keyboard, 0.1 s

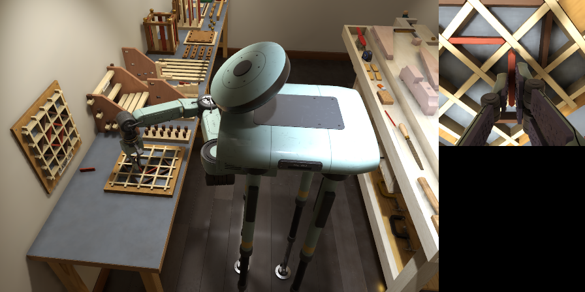R -386 1065 1040, 0 100 0, -78 0 -63, 7. Base. Camera 1133, -1 68 74, 100 1 0

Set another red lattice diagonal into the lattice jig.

> d1 f3 k1 e1 x7
